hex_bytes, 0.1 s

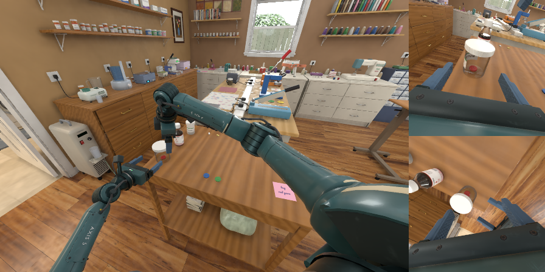R -150 332 465, -18 96 23, 25 27 -93, 97. L -244 442 457, 31 21 93, 95 0 -32, 94. Camera 1310, 0 56 83, 100 0 0

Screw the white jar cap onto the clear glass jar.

8008008008008008001E780A7FE7D7800800800249
